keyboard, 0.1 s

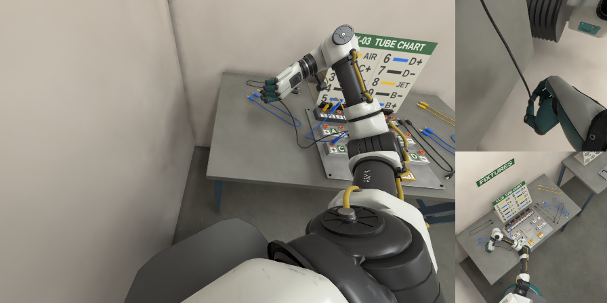R 150 339 487, -70 56 44, -40 20 -89, 2, tips 18 34 106, 18 58 108, 7 45 63, -10 42 56, -22 41 51. Base. Head -27 48. Camera 487, 6 84 55, 100 -7 0

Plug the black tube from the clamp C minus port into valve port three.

> d1 r2 x2
